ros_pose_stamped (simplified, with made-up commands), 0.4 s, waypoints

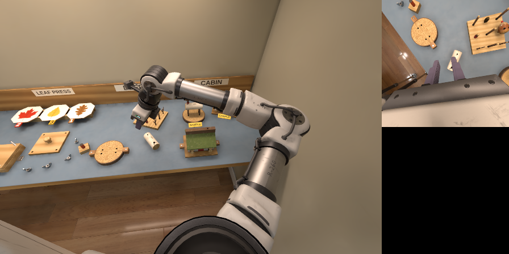R 609 336 160, 0 43 -90, 100 -1 0, 28. Base. Camera 247 23 601, 66 20 -73, 29 -96 0
pose: {position: {x: 0.6092, y: 0.3358, z: 0.1597}, orientation: {x: -0.693, y: -0.686, z: -0.157, w: 0.156}}
gripper: {position: 0.0283}
base: {forward: 0.0000, left: 0.0000, turn_left: 0.000}

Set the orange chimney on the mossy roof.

pose: {position: {x: 0.5563, y: 0.4820, z: 0.1490}, orientation: {x: -0.790, y: -0.572, z: -0.180, w: 0.130}}
